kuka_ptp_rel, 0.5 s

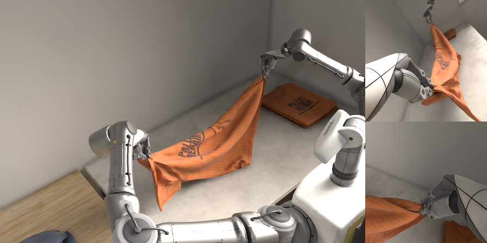R joints 59 73 -24 104 81 -80 45, 681 -359 344, 4 30 -95, 100 2 5, 0, tips 19 51 134, 27 58 137, 4 50 134, -11 51 132. L joints 89 91 -67 100 138 -62 -39, 603 329 337, 9 -19 -98, -39 90 -21, 0, tips 17 -43 135, 26 -55 136, 7 -51 135, -11 -51 131. Torso joints 640. Base. Camera -292 746 1195, 67 -44 -60, -60 -80 -8

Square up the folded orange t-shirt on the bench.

R: PTP_REL {A1 5.06, A2 6.54, A3 5.63, A4 1.56, A5 10.26, A6 -8.16, A7 2.57}
L: PTP_REL {A1 6.94, A2 3.21, A3 3.98, A4 0.00, A5 -0.32, A6 -5.35, A7 10.69}
